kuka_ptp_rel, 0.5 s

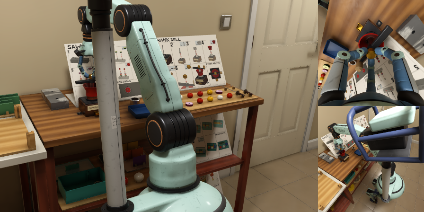R joints -4 23 67 -1 80 -1, 548 37 171, 0 -1 -100, 100 9 0, 20, tips 0 -18 147, 16 10 146, -15 10 146. Torso joints 192. Base. Camera -824 518 600, 80 -48 -37, -50 -86 4

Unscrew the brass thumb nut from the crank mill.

PTP_REL {A1 0.11, A2 0.07, A3 -0.14, A4 0.29, A5 0.26, A6 -59.61}
GRIP(5.3)
SET_thumb({thumb_x 0.0, thumb_y -1.0, thumb_z 0.6})
SET_index({index_x 0.3, index_y -1.2, index_z -0.4})
